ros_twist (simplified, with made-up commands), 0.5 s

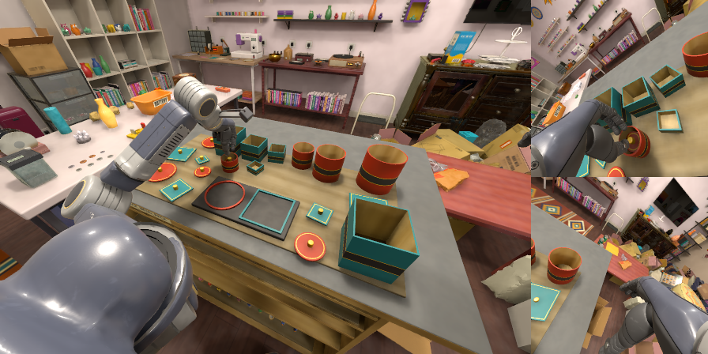R 555 -151 255, 0 0 -100, 100 0 0, 96, tips 15 -12 123, 21 106 124, 4 106 125, -13 107 122, -28 104 102. L 476 465 86, 3 6 -100, -90 -44 -6, 13, tips 15 -33 125, 24 -61 125, 6 -61 125, -10 -40 65, -22 -40 59. Base. Head 36 40. Camera 103 51 426, 62 45 -64, 58 -81 0

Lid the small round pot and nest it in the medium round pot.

right_twist: {linear: {x: 0.001, y: 0.000, z: 0.000}, angular: {x: 0.00, y: 0.00, z: 0.00}}
right_gripper: {position: 0.096}
right_thumb: {thumb_x: 0.000, thumb_y: 0.000, thumb_z: 0.000}
right_index: {index_x: 0.000, index_y: 0.000, index_z: 0.000}
right_middle: {middle_x: 0.000, middle_y: 0.000, middle_z: 0.000}
right_ring: {ring_x: 0.000, ring_y: 0.000, ring_z: 0.000}
right_little: {little_x: 0.000, little_y: 0.000, little_z: 0.000}
left_twist: {linear: {x: -0.057, y: 0.044, z: 0.039}, angular: {x: -0.06, y: 0.03, z: 0.00}}
left_gripper: {position: 0.036}
left_thumb: {thumb_x: 0.001, thumb_y: 0.021, thumb_z: 0.000}
left_index: {index_x: 0.000, index_y: -0.024, index_z: 0.000}
left_middle: {middle_x: 0.000, middle_y: -0.022, middle_z: 0.000}
left_ring: {ring_x: 0.000, ring_y: 0.000, ring_z: 0.000}
left_little: {little_x: 0.000, little_y: 0.000, little_z: 0.000}
cmd_vel: {linear: {x: 0.000, y: 0.000}, angular: {z: 0.000}}
head: {pan: 0.00, tilt: 0.00}
